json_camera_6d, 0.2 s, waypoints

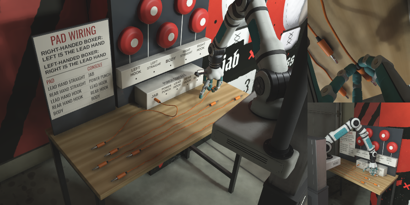R 326 -77 1691, 2 78 63, 63 -50 60, 87, tips 0 -119 127, 11 -4 146, 13 13 146, -13 12 146, -12 -4 147. Base. Camera 942, 1 -83 -56
{"arm": {"position": [0.326, -0.077, 1.691], "rotation": [-0.778, -0.382, 0.499, 0.628, -0.497, 0.599], "gripper": 0.087, "thumb": [0.000, -0.119, 0.127], "index": [0.011, -0.004, 0.146], "middle": [0.013, 0.013, 0.146], "ring": [-0.013, 0.012, 0.146], "little": [-0.012, -0.004, 0.147]}, "base": [0.000, 0.000, 0.000]}

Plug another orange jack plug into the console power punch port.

{"arm": {"position": [0.297, -0.071, 1.670], "rotation": [-0.903, -0.297, 0.312, 0.431, -0.621, 0.655], "gripper": 0.071, "thumb": [0.000, -0.119, 0.127], "index": [0.011, -0.004, 0.147], "middle": [-0.002, 0.010, 0.141], "ring": [0.002, 0.011, 0.141], "little": [-0.012, -0.004, 0.146]}, "base": [0.000, 0.000, 0.000]}
